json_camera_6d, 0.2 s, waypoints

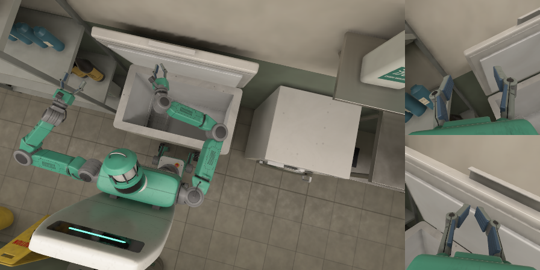R -225 -357 1095, -11 -96 27, 98 -15 -12, 13. L -641 -284 1054, 38 -91 18, 90 41 13, 79. Base. Camera 2174, -2 -10 -99
{"right": {"position": [-0.225, -0.357, 1.095], "rotation": [-0.152, -0.249, -0.957, 0.982, -0.149, -0.117], "gripper": 0.013}, "left": {"position": [-0.641, -0.284, 1.054], "rotation": [0.195, -0.115, -0.974, 0.903, 0.408, 0.133], "gripper": 0.079}, "base": [0.000, 0.000, 0.000]}

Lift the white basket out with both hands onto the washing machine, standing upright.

{"right": {"position": [-0.234, -0.336, 1.132], "rotation": [-0.282, -0.222, -0.933, 0.943, -0.244, -0.227], "gripper": 0.053}, "left": {"position": [-0.615, -0.298, 1.103], "rotation": [0.328, -0.061, -0.943, 0.828, 0.498, 0.256], "gripper": 0.040}, "base": [0.000, 0.000, 0.000]}
